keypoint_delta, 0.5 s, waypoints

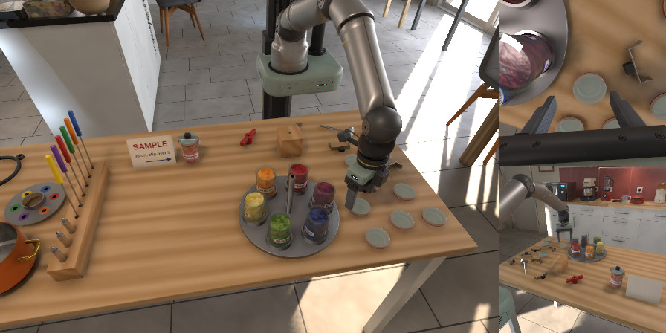R 277 604 501, 3 100 -3, 77 0 63, 76. Base. Camera 667, -1 70 71, 100 2 0

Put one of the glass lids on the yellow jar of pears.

R515515500493500509494501507 B500500500
